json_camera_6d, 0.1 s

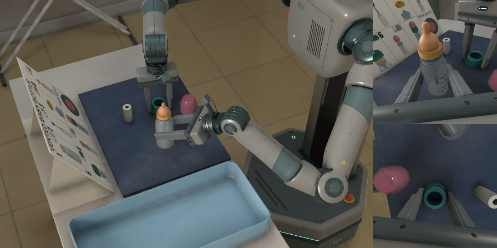R -92 -62 1927, 1 69 73, -97 18 -15, 57. L -72 15 1786, -82 9 56, 36 -68 64, 56. Base. Camera 1391, -1 -68 -73
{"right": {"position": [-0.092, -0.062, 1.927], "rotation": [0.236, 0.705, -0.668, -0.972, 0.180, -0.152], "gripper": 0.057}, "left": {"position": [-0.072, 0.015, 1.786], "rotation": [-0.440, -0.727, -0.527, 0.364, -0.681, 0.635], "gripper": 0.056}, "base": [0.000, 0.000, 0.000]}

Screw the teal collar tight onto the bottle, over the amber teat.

{"right": {"position": [-0.092, -0.076, 1.902], "rotation": [0.304, 0.691, -0.655, -0.953, 0.231, -0.198], "gripper": 0.048}, "left": {"position": [-0.072, 0.017, 1.788], "rotation": [-0.442, -0.725, -0.527, 0.362, -0.682, 0.635], "gripper": 0.047}, "base": [0.000, 0.000, 0.000]}
